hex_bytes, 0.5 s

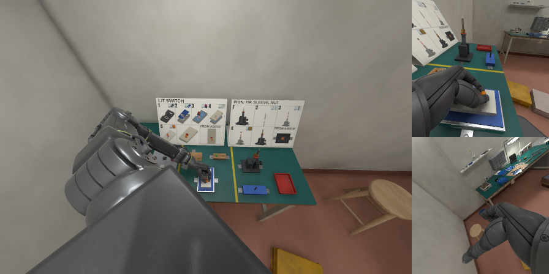R 535 84 -35, 53 37 76, 73 25 -64, 81, tips 13 -10 103, 18 89 104, 3 90 105, -11 90 102, -24 88 86. L 4 695 273, 27 72 -64, -92 0 -38, 1, tips 15 -29 104, 13 -50 105, 5 -37 56, -8 -35 50, -18 -34 45. Base. Head 45 51. Camera 748, 0 78 63, 100 0 0

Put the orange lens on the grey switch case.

8008008008008008000008008008008008008008008008008008008008008008007FA820812800800800FFF800800800800800800800800800800800800800800800800800800800800
